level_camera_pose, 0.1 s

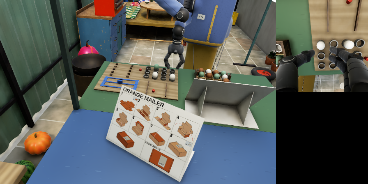R 286 653 1249, 1 100 -1, -97 1 26, 45, tips 0 -34 177, 15 33 178, -15 33 178. Base. Camera 1604, 2 59 81, 100 -3 0
R572663562501600499403501526045t500500500i500500500m500500500 B500500500

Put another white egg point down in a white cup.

R558663565500600500403500526045
